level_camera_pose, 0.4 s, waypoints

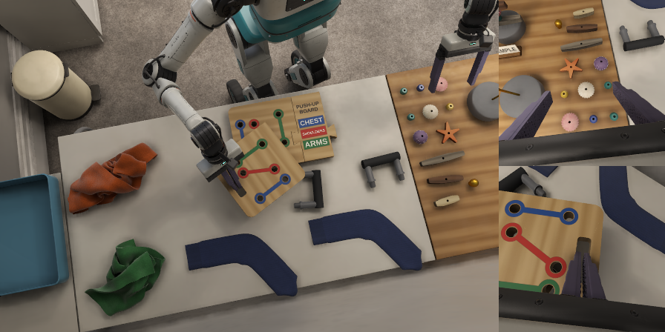R -46 1206 147, 28 87 -41, -79 -3 -61, 4. L 615 1121 448, 10 84 -53, -98 -1 -20, 114. Base. Camera 1282, 0 99 17, 100 0 0
R488801287528587459421497439004 L654780362510584447402499480114 B500500500

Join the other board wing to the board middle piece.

R514801296540586469439500421030
